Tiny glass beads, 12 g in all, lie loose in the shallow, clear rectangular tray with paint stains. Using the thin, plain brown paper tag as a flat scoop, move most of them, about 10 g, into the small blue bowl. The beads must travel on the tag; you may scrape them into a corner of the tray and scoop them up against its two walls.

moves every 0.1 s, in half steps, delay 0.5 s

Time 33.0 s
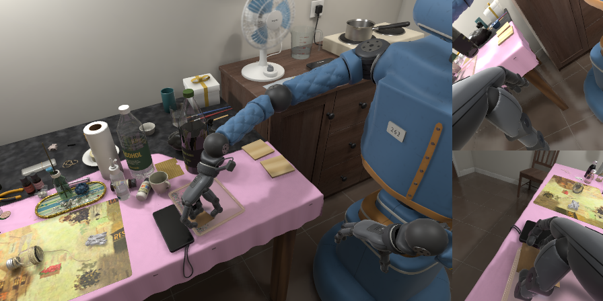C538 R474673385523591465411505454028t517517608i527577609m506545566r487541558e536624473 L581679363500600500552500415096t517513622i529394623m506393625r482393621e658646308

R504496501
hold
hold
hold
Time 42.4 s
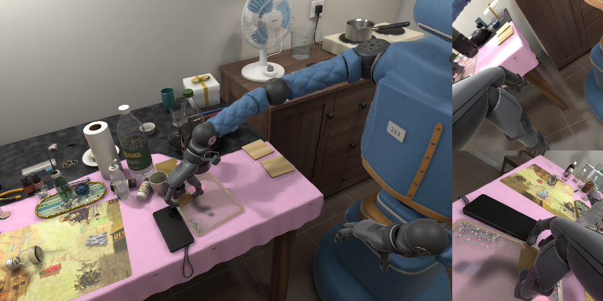C538 R458677408509598484409502459028t517517608i527577609m506545566r487541558e534621478 L581679363500600500552500415096t517513622i529394623m506393625r482393621e658646308

hold
hold
hold
hold
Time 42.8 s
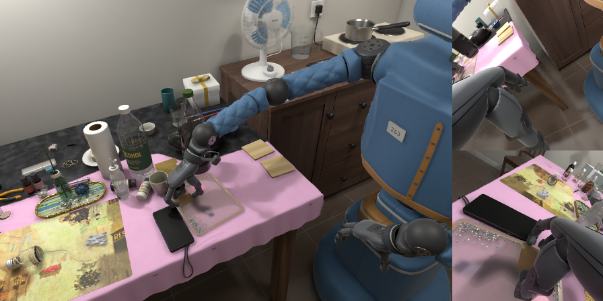C538 R458677408509598484409502459028t517517608i527577609m506545566r487541558e534621478 L581679363500600500552500415096t517513622i529394623m506393625r482393621e658646308

hold
hold
hold
hold
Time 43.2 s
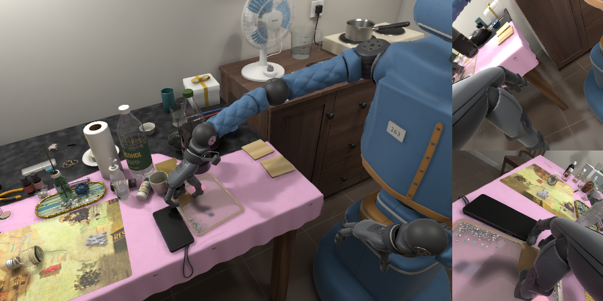C538 R458677408509598484409502459028t517517608i527577609m506545566r487541558e534621478 L581679363500600500552500415096t517513622i529394623m506393625r482393621e658646308

hold
hold
hold
hold
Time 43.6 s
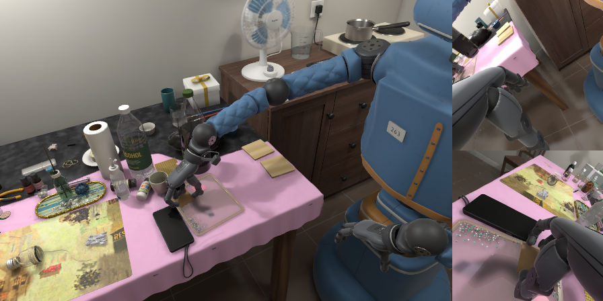C538 R458677408509598484409502459028t517517608i527577609m506545566r487541558e534621478 L581679363500600500552500415096t517513622i529394623m506393625r482393621e658646308

hold
hold
hold
hold
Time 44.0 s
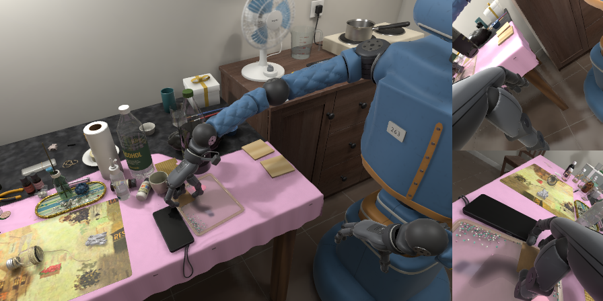C538 R458677408509598484409502459028t517517608i527577609m506545566r487541558e534621478 L581679363500600500552500415096t517513622i529394623m506393625r482393621e658646308

hold
hold
hold
hold
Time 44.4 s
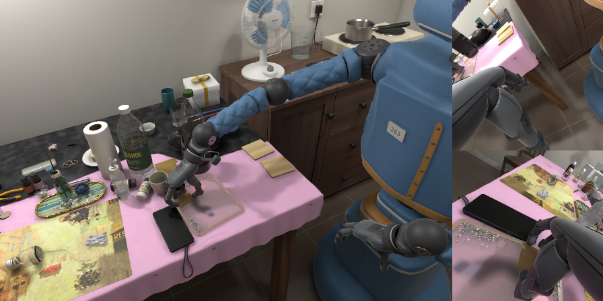C538 R458677408509598484409502459028t517517608i527577609m506545566r487541558e534621478 L581679363500600500552500415096t517513622i529394623m506393625r482393621e658646308

hold
hold
hold
hold
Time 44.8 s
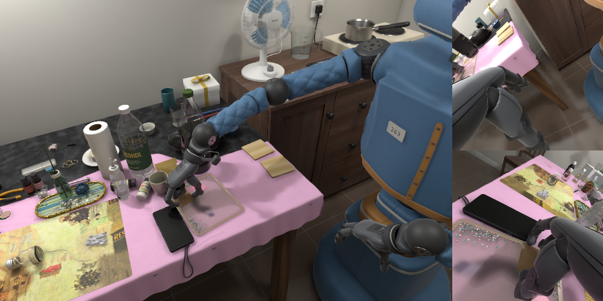C538 R458677408509598484409502459028t517517608i527577609m506545566r487541558e534621478 L581679363500600500552500415096t517513622i529394623m506393625r482393621e658646308

hold
hold
hold
hold
